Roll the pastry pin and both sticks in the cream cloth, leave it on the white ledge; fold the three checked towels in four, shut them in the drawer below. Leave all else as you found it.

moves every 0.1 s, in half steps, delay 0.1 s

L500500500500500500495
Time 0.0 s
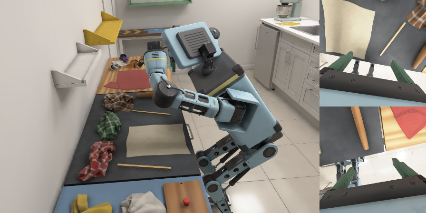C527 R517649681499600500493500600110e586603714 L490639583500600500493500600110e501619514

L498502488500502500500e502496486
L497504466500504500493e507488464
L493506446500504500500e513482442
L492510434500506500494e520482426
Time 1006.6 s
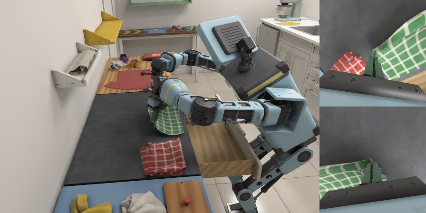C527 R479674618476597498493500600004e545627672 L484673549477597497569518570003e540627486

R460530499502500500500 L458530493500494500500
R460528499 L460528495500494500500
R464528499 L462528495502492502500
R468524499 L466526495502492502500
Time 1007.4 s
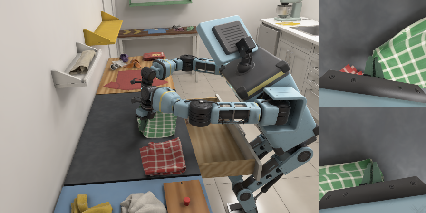C527 R464686617476597499493500600004e538634662 L469686548477597498563516576003e538634497

R482522502 L480522498500494502500e500494520
R486516502 L484518498500494502500e500484518
R490512502 L490508496502494500500e498486514
L494504496e502492504
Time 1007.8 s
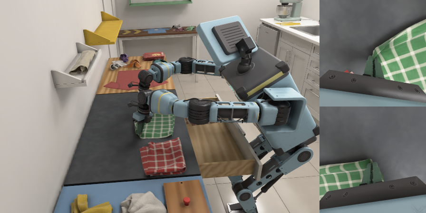C527 R460691617476597498493500600004e537636659 L465691548477597498560516579003e538633500

hold
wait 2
L500498498
hold
R500500504500500500510 L500500498498498502510
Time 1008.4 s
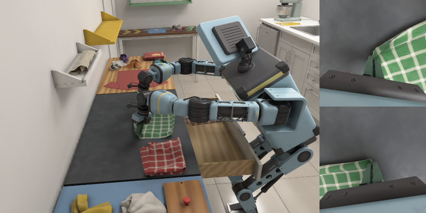C527 R460691616476597498493500600004e537636659 L464691547477597498559516579003e538632501

R498502506500500500506 L498502498500498502506
R500504506500502500504 L498502498500498500515
R500504506 L498502498500498500500
R498500510500500500515 L498498496500496502522
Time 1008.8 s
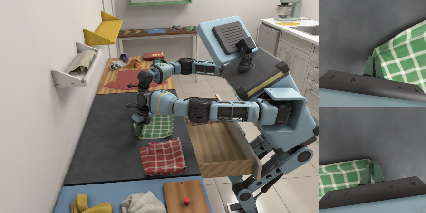C527 R459692618476597499493500600018e537637660 L464691547476597498558516579003e538633500

R496496510 L494494494502494502500
R496490508500500500511 L494488494502494500517
R496484508e500486500 L494484494502494500500
R500472504500500500503 L496474494502488500504
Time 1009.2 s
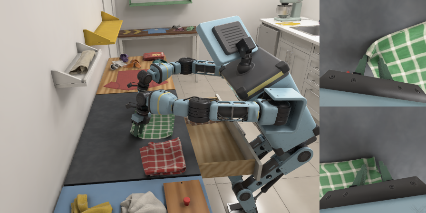C527 R459691620476597499493500600040e537635660 L463689546475597498555516582032e538632500

R510458498500500502500 L500464492504480500500
R520442493500500502503 L506454494506476500504
R530430491 L508444494508474500500
R532428489500500502504 L508444496508474500504
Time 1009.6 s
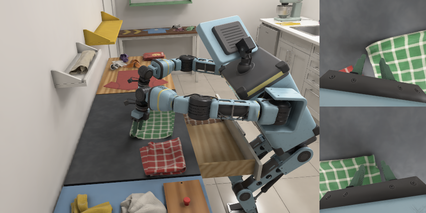C527 R462680619475597499493500600046e539630663 L463681544476597497542513590040e539626498

R528438491e510466514 L506452496506474500500
R518460494 L504468498504480500500
R508484496 L502486500
hold
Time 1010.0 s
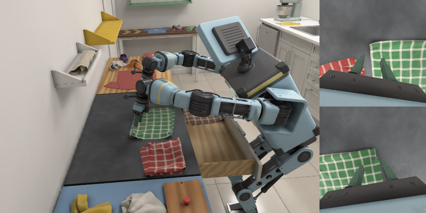C527 R467669617474597499493500600050e541625665 L465672543476597497526509596044e539623497

R500500500 L500502500500500500500
hold
L500500500
R512500498500500500491 L510500502502496500500
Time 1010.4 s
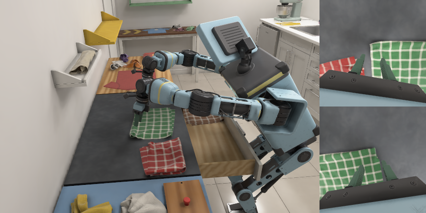C527 R467668617474597499493500600050e541625665 L465672543476597497526509596044e539623497

R534502495500500502500 L526500505504488498500
R556502489500500502486 L542498507504484498500
R572502486498500502500 L556500511504482498500
R580504484498500502492 L562502514506482496497
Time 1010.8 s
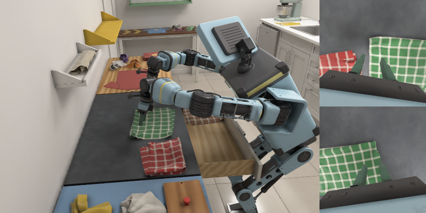C527 R479669615473596498493500600032e545626672 L473672545477597498515506599044e540621490

R580508484e525496533 L564502514506482496500
R580512482500500500492 L566506516504484496500
R581518480500500502500 L568512520504486496500e507488478
R579528478500500502493 L567520524504488496500
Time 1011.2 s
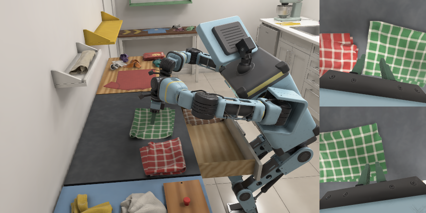C527 R497671611471596498493500600016e550626678 L488673548479598498503502600041e541618484

R577532476500500502500 L567522526502490496500
R569532478500500502491 L559524523502490496500
R552528481500500502500 L546520519502488496500
R532518489 L530514511502492496500
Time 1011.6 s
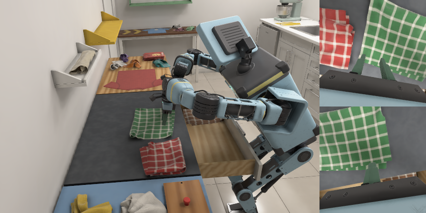C527 R512678606469595498493500600000e551629680 L501678553482598498494501600041e542619483

R514508496498500500500 L514506504
L502502502
hold
hold
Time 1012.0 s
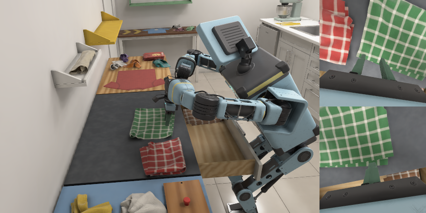C527 R513679606469595497493501600000e552629681 L502679554483598499493500600041e541619483

R498514500 L500514516500498500494
R498528500502500500500 L501528532500498500489
R500538500e496506496 L501538538
R500540500500498500500e500510502 L501538536
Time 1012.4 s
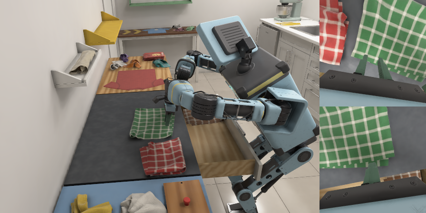C527 R513684606469595498493500600000e551631680 L503684560483598498492500600030e540622488

R500534500 L501536528
R500532502 L502532520
R500526500 L500524512
R500520500 L500520506
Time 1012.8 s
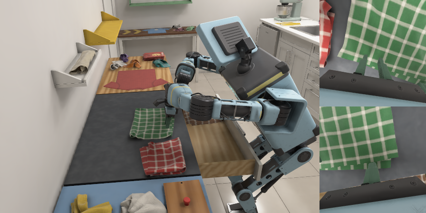C527 R513692606469595498493500600000e551634680 L503692564483598498492500600030e539626493

R500510500 L500512504
hold
R500500500 L500500500
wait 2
R500502500 L500502500
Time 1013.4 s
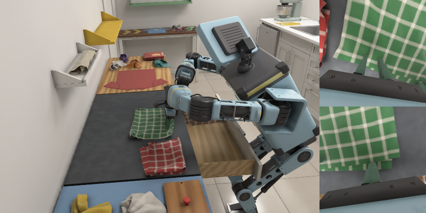C527 R513693606469595498493500600000e551635680 L503693565483598498492500600030e539627493

R500504500 L500504500
R498504500 L500506500
R498504500 L498504500
R498504500 L498504500
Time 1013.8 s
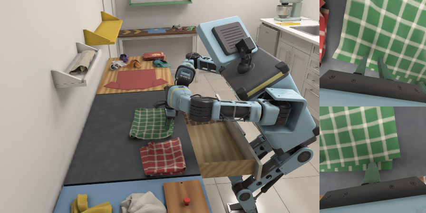C527 R513694606469595498493500600000e551635680 L503694565483598498492500600030e539628493

R500504500 L500504500
R500504500 L500506500
R500504500 L500506500
R498504500 L500506500
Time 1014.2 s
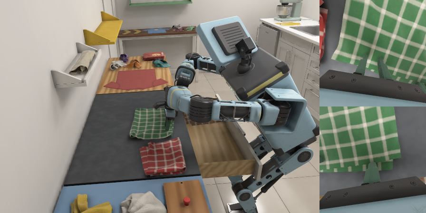C527 R513694606469595498493500600000e551636680 L503695565483598499492500600030e539628493

R498504500
R498506500 L500506496
L502506490
L504506488
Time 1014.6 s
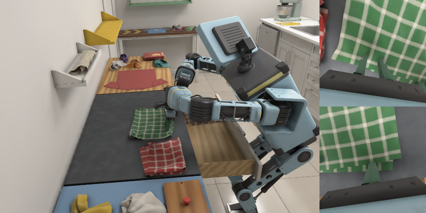C527 R513695606469595498493500600000e551636680 L503695564482598499492500600030e539628492

L504506488
L502506486
R500504500 L502506486
L502506486
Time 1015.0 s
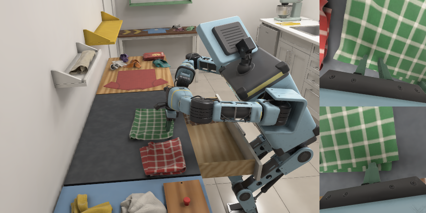C527 R513695606469595497493500600000e551636680 L504695562482598499492500600030e539628490

L504506486
L504506486
R498506502 L504506486
L502506484
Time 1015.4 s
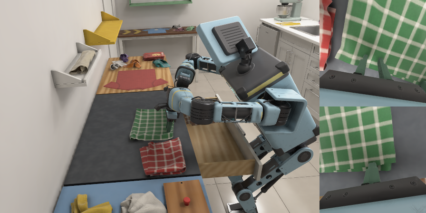C527 R512695605469595497492500600000e550636680 L505695559482598499492500600030e539628488

R500504502 L502506486
L502506490
hold
hold
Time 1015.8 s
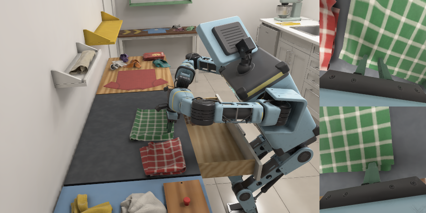C527 R513695605469595497492500600000e551636680 L505695558482598499492500600030e539627486

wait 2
R500506502
R498506506 L500506500
R498506512502498498500 L504506506500496498500
R498506516502494498500 L506506510500494498500
R498506518502494500500 L506508512500494500500
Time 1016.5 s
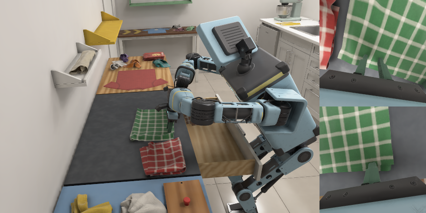C527 R512695607469595497490500600000e552636681 L506695559483599499490499600030e539627487

R498506518502494500500 L508508512
R498506518 L508508512500496500500
R496506518500496498500 L506508512500494500500
R496506518500494498500 L506508512498494500500
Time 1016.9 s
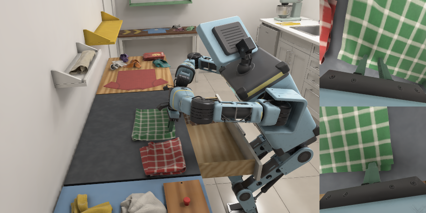C527 R512695610469595496487500599000e554636684 L507695562482598498487499599030e539627490

R496506518502494498500 L508506514500494498500
R498506518502494500500 L508508514500494498500
R498506514 L504508508
R498506510 L502508504500498500500
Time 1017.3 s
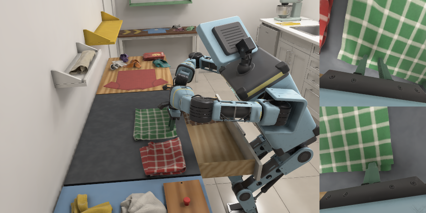C527 R511694613469595494482500598000e557636686 L509695565483599497483500598030e539627493

hold
hold
R500482502504502498510 L498484498500502502503
R500462498506504498516 L494464496500504502507
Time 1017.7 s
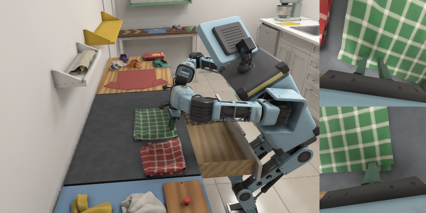C527 R511693613470595496483499599003e556636686 L508693565482598497483500599033e539627492

R498456486504504500500 L484454490502504504500
R499462476502504500509 L470460481500504504505
R499470462500504498500e471474465 L445466469500504502500
R497476448500504498508e463478457 L423472458500504502505
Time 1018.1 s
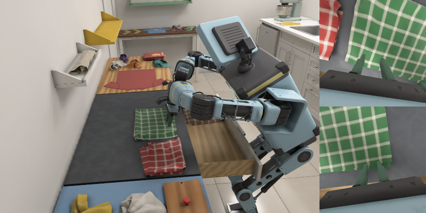C527 R511685608470596498486498599025e552631681 L501684561480598498486499599042e540623489

R496482436e457486447 L415478454498504504500
R498488430500502498506e456490439 L419486454498504504500
R496492426e458490437 L431490464498504504500
R496498422498504500505 L443498473498504504503
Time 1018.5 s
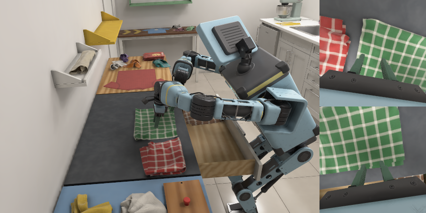C527 R510682593472596499488498599039e542628668 L484681552478598498489500599047e540623489

R496500414 L451502479
R496502408498504500504 L454504481500502502500
R496502404e466496407 L458502483500502504500
R498502406498502498505e474492411 L462502485500502504503
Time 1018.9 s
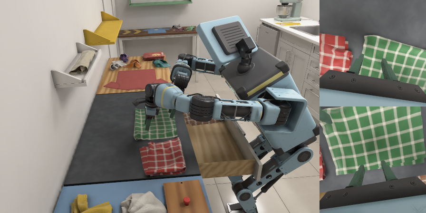C527 R509682573472596499491499600048e534628649 L473681547476597498491500600050e539625491

R498500414498502498500 L470502487498502504500
R498502424498504500500 L478504491
R498510436 L488512496
R497514446 L492514496
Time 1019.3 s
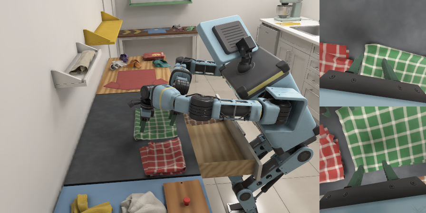C527 R509683556473596499493499600053e530629632 L468682545475597498492500600053e539627494

R499518458 L496516496
R499518468 L498518498
R498512484
L500504500
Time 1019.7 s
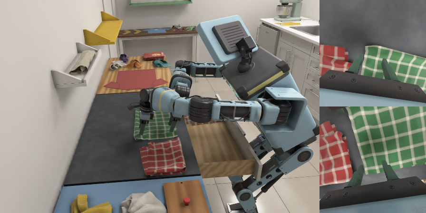C527 R508686548473596499493500600053e530631625 L468686545475597498492500600053e539628494

R500500500
L500500500500502500500
hold
hold
R502512496500500500503 L502514498
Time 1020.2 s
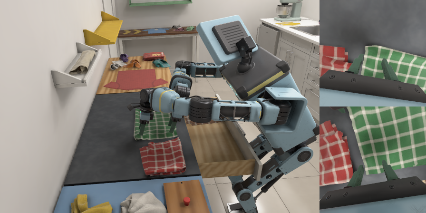C527 R508686548473596498493500600053e530631625 L468686545475597498493500600053e539628493

R504524494500500500505 L504528496500500500503
R502530492 L504532494502498498500
R502526492500500498500e498510488 L504526496
R504516494e500500496 L504516498
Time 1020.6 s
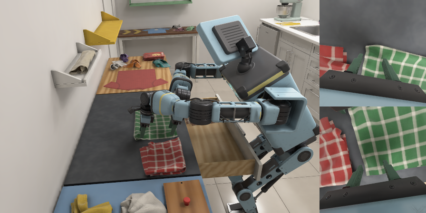C527 R509691547474596498493500600058e529634624 L468691544475597499492500600056e538632492

R502504498e500498498
hold
hold
hold
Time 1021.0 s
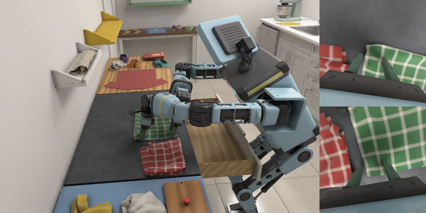C527 R509693546474597498493500600058e529634623 L469692544475597498492500600056e538632491

hold
L500502500
R498504500 L498504500
R498506500 L498506500
R498508500 L498508500
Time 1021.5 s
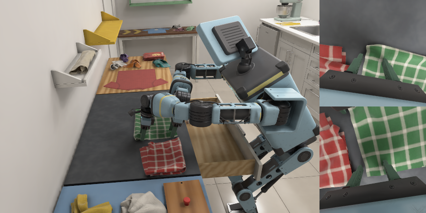C527 R509693546474597498493500600058e529634623 L468693544475597499492500600056e538632492

R498508500 L498508500
R498506500 L498508500
R498506500 L498508500
R498508500 L500508500
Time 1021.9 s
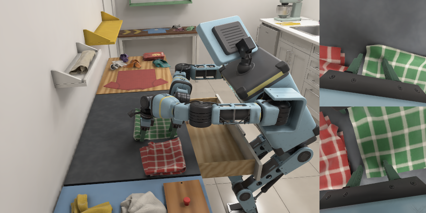C527 R508695546474597498493500600058e529635623 L468694544475597499492499600056e538633492

R498508500 L500510500
hold
hold
hold
R498508500500498500495 L498510500498500498495
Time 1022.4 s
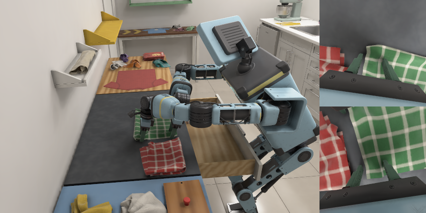C527 R508695546474597499493499600058e529635623 L468694544475597499492499600056e538634492

hold
R498508502498500500500
L500512498
R498510502500500500495 L500512500498500500495
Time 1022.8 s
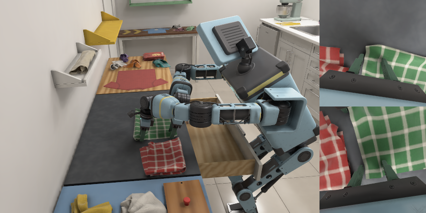C527 R508695546474596499493500600053e529635623 L468694544475597499492499600051e538634492

hold
hold
R498508500498500498500
R498508502498500498495 L500512498498500498496
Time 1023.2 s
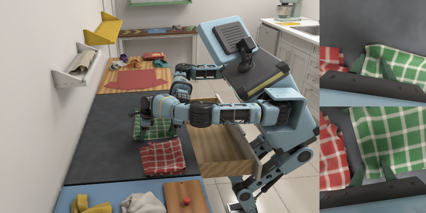C527 R508695547474596499493499600048e529635623 L468694544475597499493499600046e538634492

R498510502
L500512498
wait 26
L500514498
hold
L500512498
hold
hold
hold
hold
hold
hold
hold
hold
hold
hold
L500514498
hold
L500512498
hold
hold
hold
hold
hold
R498508502500500500496 L500514498498500498495
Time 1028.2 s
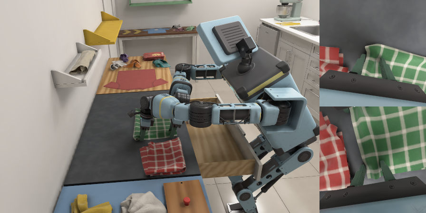C527 R508695547474596499493499600043e529635623 L468694544475597499493499600042e538634493

L500512500
R500510500498500498497
hold
hold
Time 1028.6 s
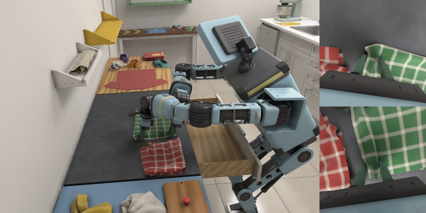C527 R508695547474597499493499600036e529635624 L468694545475597499493499600037e538634493

L500514498
R498510500500500500497 L500512498498500500495
hold
hold
L498512498
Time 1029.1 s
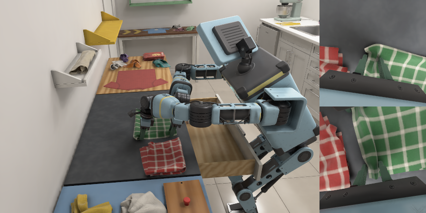C527 R508695547474596499493499600034e529635623 L468694545475597499493499600032e538634493

R500510502498500498495 L498514498498500498495
L500512498
L500512498
hold
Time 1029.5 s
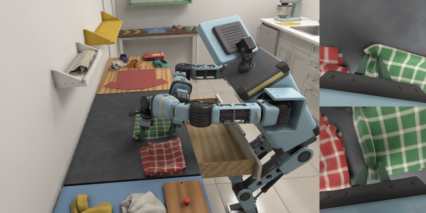C527 R508695547474597499493499600029e529635624 L468694545475597499493499600027e538634493

R498510502500500500495 L500514498498500498496
hold
L500512498
L500512498498498500497
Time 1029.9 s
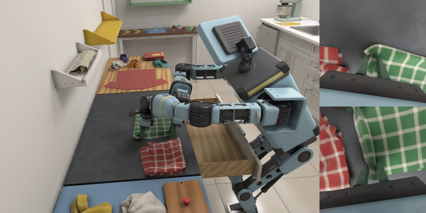C527 R508695548473596499493499600024e529635624 L468694545475597499493499600024e538634494

hold
L500514498498500498500
R500510500498500498496 L500514498498500498497
R500510502 L500512498
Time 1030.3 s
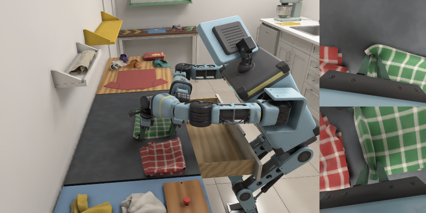C527 R508695548474596499493500600023e529635624 L468694545475597499492499600019e538634494

hold
hold
hold
hold
L500514498
hold
L500512498
hold
hold
hold
hold
hold
hold
L500514498
hold
L500512498
hold
hold
hold
hold
hold
hold
hold
L500514498
hold
L500512498
hold
hold
hold
hold
hold
hold
L500514498
hold
L500512498
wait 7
L500514498
hold
L500512498
hold
hold
hold
R498512500500500500495 L500512498500500498495
R500510502
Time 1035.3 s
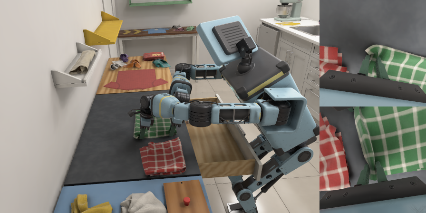C527 R508695548474596498493500600019e529635625 L468694545475597499492499600018e538634494

R500510500500500498497
R500510500500500498493
R500510500500500500497 L500514500498500500495
L500512500
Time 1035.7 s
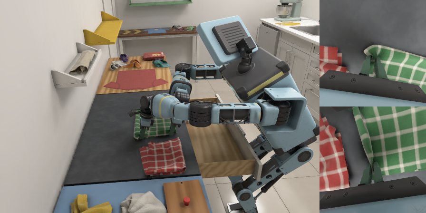C527 R508695548474596499493500600009e529635625 L468694545475597499492499600010e538634494

hold
hold
R500512502500498498497 L500512500500500498497
R500510502500498498505 L500512500500500498497
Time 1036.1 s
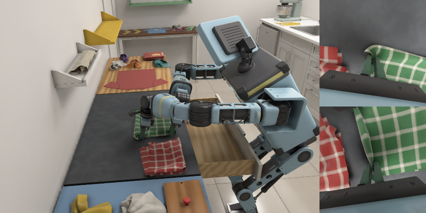C527 R508695548473596498493500600007e529635625 L468694546475597499492499600007e538634494

R500510502500500498500
hold
R500512502500500498490
L498512502
R500510504
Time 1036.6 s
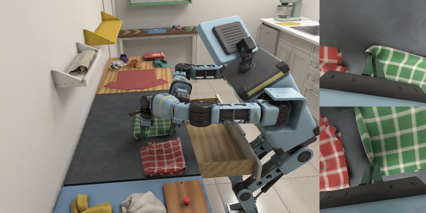C527 R508695548474596498493500600006e529635625 L468694546475597499492499600007e538634494

hold
L500512500
R500512502
hold
hold
R500510502
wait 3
R500512502
hold
hold
R500510502
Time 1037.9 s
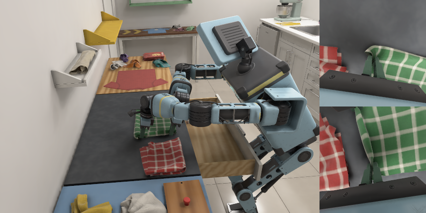C527 R508695548474596498493500600006e529635625 L468694546475597499492499600007e538634494

hold
hold
hold
hold
R500512502
hold
hold
R500510502
hold
hold
hold
hold
R500512502
hold
hold
R500510502
hold
hold
hold
hold
R500512502
hold
hold
R500510502
hold
hold
hold
R500512502
hold
hold
R500510502
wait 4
R500512502
hold
hold
R500500504 L500500502
R500488506500500500500 L500488504498502500500
R500470506500500502500 L498472506
R502458506 L500460508
